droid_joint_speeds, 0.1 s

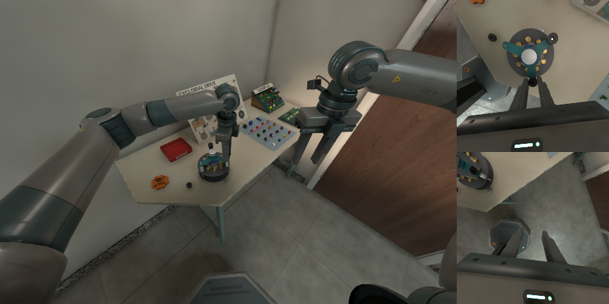R joints 105 56 -85 131 -72 98 -104, 438 -264 1008, 0 0 -100, 0 -100 0, 50. L joints 85 12 -83 91 85 -96 150, 594 -31 879, 0 0 -100, 95 -32 0, 24. Torso joints 624. Base. Camera 137 -7 1352, 71 -5 -70, -7 -100 0

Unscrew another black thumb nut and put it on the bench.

[0.00, 0.00, 0.00, 0.00, 0.00, 0.00, 0.00, 0.61, 0.00, 0.00, 0.00, 0.00, 0.00, 0.00, 0.00, 1.00, 0.000, 0.000, 0.000, 0.00]
